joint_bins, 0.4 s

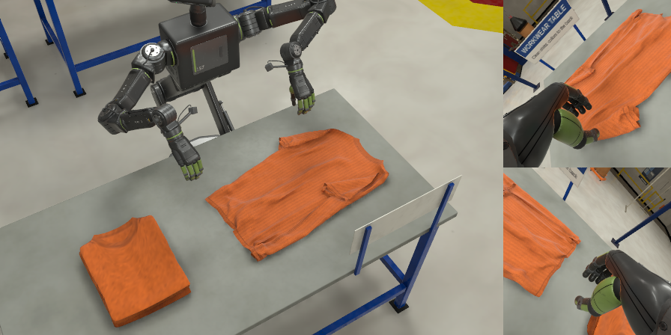R joints 75 54 -47 93 67 -85 20, 561 -312 223, 1 0 -100, 98 17 1, 36, tips 15 21 125, 21 72 125, 4 72 126, -12 73 122, -28 75 109. L joints 126 54 -118 123 -105 64 -112, 458 192 188, -2 0 -100, -100 9 1, 37, tips 15 -21 125, 21 -73 125, 4 -73 125, -12 -73 122, -28 -75 109. Torso joints 353. Base. Camera 1750 -748 1721, -56 32 -77, 50 86 -1

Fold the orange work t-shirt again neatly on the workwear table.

114 127 124 141 117 138 143 100 128 127 128 128 128 128 128 128 128 128 128 128 128 128 128 108 106 126 104 136 124 128 105 128 128 128 128 127 128 128 127 128 128 127 128 128 128 128 128 128 128 128
